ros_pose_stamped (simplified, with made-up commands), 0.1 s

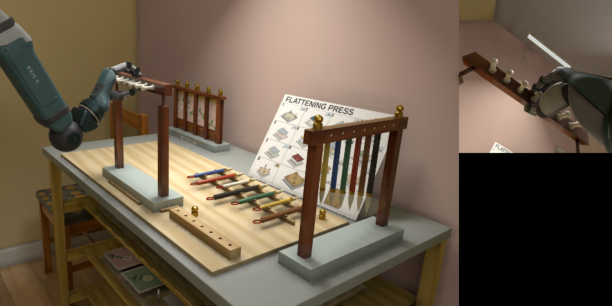R 627 415 318, 83 56 -1, 0 2 100, 21, tips 15 29 125, 24 65 125, 6 65 125. Base. Camera 613 -754 462, 22 94 -28, 97 -22 5
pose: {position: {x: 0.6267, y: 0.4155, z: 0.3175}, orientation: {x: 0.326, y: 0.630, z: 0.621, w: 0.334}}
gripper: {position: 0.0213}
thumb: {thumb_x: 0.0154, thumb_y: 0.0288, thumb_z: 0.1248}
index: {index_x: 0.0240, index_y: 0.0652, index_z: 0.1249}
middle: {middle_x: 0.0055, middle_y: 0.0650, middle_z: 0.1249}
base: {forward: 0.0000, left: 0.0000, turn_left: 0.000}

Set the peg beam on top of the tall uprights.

pose: {position: {x: 0.6267, y: 0.4148, z: 0.3144}, orientation: {x: 0.326, y: 0.630, z: 0.621, w: 0.334}}
gripper: {position: 0.0066}
thumb: {thumb_x: 0.0177, thumb_y: 0.0561, thumb_z: 0.1154}
index: {index_x: 0.0223, index_y: 0.0525, index_z: 0.1209}
middle: {middle_x: 0.0058, middle_y: 0.0527, middle_z: 0.1198}
base: {forward: -0.0001, left: 0.0000, turn_left: 0.000}
